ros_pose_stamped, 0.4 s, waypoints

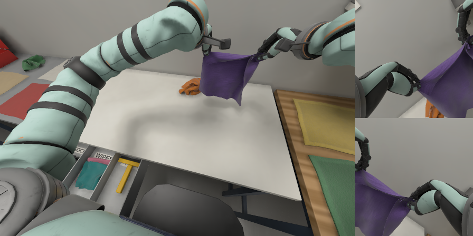R 578 -126 1108, 36 31 -88, 93 0 37, 0, tips 14 37 102, 18 48 105, 3 46 103. L 579 38 1107, 37 -17 -91, -93 0 -37, 0, tips 15 -38 102, 19 -49 106, 3 -46 103. Base. Head 15 45. Camera 163 20 1310, 54 18 -82, 25 -97 -5
right_pose: {position: {x: 0.5784, y: -0.1256, z: 1.1076}, orientation: {x: 0.665, y: 0.706, z: 0.243, w: 0.023}}
right_gripper: {position: 0.0000}
right_thumb: {thumb_x: 0.0138, thumb_y: 0.0369, thumb_z: 0.1021}
right_index: {index_x: 0.0182, index_y: 0.0483, index_z: 0.1049}
right_middle: {middle_x: 0.0033, middle_y: 0.0464, middle_z: 0.1029}
left_pose: {position: {x: 0.5791, y: 0.0385, z: 1.1066}, orientation: {x: -0.678, y: 0.705, z: -0.195, w: 0.074}}
left_gripper: {position: 0.0000}
left_thumb: {thumb_x: 0.0151, thumb_y: -0.0377, thumb_z: 0.1024}
left_index: {index_x: 0.0191, index_y: -0.0485, index_z: 0.1055}
left_middle: {middle_x: 0.0032, middle_y: -0.0461, middle_z: 0.1033}
base: {forward: 0.0000, left: 0.0000, turn_left: 0.000}
head: {pan: 0.262, tilt: 0.787}

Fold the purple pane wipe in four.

right_pose: {position: {x: 0.5789, y: -0.1277, z: 1.1069}, orientation: {x: 0.666, y: 0.706, z: 0.241, w: 0.025}}
right_thumb: {thumb_x: 0.0149, thumb_y: 0.0468, thumb_z: 0.0980}
right_index: {index_x: 0.0173, index_y: 0.0383, index_z: 0.1013}
right_middle: {middle_x: 0.0034, middle_y: 0.0459, middle_z: 0.1028}
left_pose: {position: {x: 0.5797, y: 0.0401, z: 1.1065}, orientation: {x: -0.679, y: 0.705, z: -0.194, w: 0.074}}
left_thumb: {thumb_x: 0.0143, thumb_y: -0.0471, thumb_z: 0.0985}
left_index: {index_x: 0.0165, index_y: -0.0367, index_z: 0.1012}
left_middle: {middle_x: 0.0033, middle_y: -0.0444, middle_z: 0.1024}
base: {forward: 0.0001, left: 0.0000, turn_left: 0.000}
head: {pan: 0.260, tilt: 0.789}
